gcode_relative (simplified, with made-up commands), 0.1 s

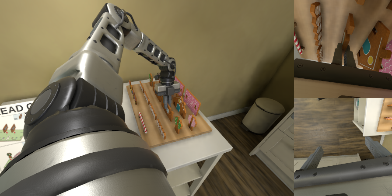R 401 46 347, 0 0 -100, 0 100 0, 110. L 386 476 68, -5 -26 -97, 99 -17 0, 7. Base. Head 64 39. Camera 78 77 518, 34 70 -63, 90 -44 0

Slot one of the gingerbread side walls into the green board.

T2 G91 G1 X-0.9 Y0.4 Z10.9 A0.0 B0.0 C0.0 S0.0
